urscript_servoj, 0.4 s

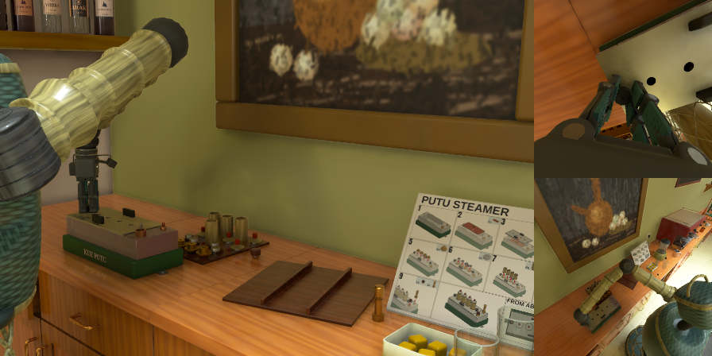R joints 115 -17 63 88 -60 -59 130, 543 386 125, 0 0 -100, -63 -78 0, 22. Torso joints 727. Base. Camera -324 -1175 536, 71 68 -19, 69 -72 1
servoj([2.0111, -0.3004, 1.0933, 1.5367, -1.0485, -1.0285, 2.2605])
rq_move(206)
set_torso([0.727])
set_base([0.000, 0.000, 0.0000])

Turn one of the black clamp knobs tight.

servoj([2.0131, -0.3017, 1.0914, 1.5364, -1.0456, -1.0267, 2.2766])
rq_move(175)
set_base([0.000, 0.000, 0.0004])
